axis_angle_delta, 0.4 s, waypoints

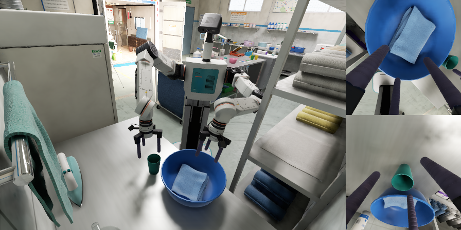R 730 -320 983, 9 4 -99, -85 -52 -10, 105. L 764 -20 1026, 15 -19 -97, 37 -90 23, 90. Camera 1373 -169 1591, -86 -4 -51, -8 100 6

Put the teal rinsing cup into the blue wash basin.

right position: 0.7 1.2 -0.1; rotation: -0.12 0.19 0.97 8.5
left position: -3.5 0.1 9.5; rotation: 0.30 0.94 -0.15 0.4; gripper: 9.7
